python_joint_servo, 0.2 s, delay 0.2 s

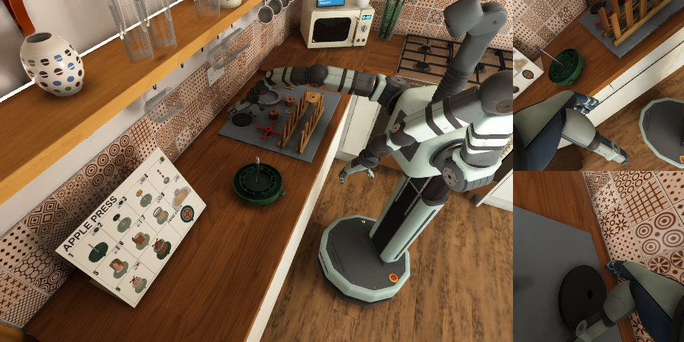R joints 101 23 -42 47 -37 -6 8, 624 -536 30, 0 -13 -99, 99 -12 2, 81, tips 13 -27 93, 18 105 94, 3 106 95, -11 106 92. L joints 168 4 29 139 1 -17 0, 304 54 161, -40 5 -92, -80 47 37, 81, tips 13 10 103, 18 -89 104, 3 -89 105, -11 -90 102. Torso joints 783. Base. Camera 787 626 941, -13 -65 -75, -98 21 -1
right.servo_j([1.768, 0.400, -0.738, 0.813, -0.646, -0.106, 0.143])
right.gripper.move(0.081)
right.move_thumb(0.013, -0.027, 0.093)
right.move_index(0.018, 0.105, 0.094)
right.move_middle(0.003, 0.106, 0.095)
right.move_ring(-0.011, 0.106, 0.092)
left.servo_j([2.935, 0.062, 0.505, 2.435, 0.013, -0.289, 0.007])
left.gripper.move(0.081)
left.move_thumb(0.013, 0.010, 0.103)
left.move_index(0.018, -0.089, 0.104)
left.move_middle(0.003, -0.089, 0.105)
left.move_ring(-0.011, -0.090, 0.102)
torso.move(0.783)
base.move(0.000, 0.000, 0.000)

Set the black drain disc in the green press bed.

right.servo_j([1.727, 0.414, -0.714, 0.769, -0.631, -0.106, 0.151])
right.move_thumb(0.013, -0.024, 0.095)
right.move_index(0.018, 0.101, 0.096)
right.move_middle(0.003, 0.102, 0.098)
right.move_ring(-0.011, 0.102, 0.095)
left.servo_j([2.935, 0.062, 0.504, 2.436, 0.013, -0.288, 0.006])
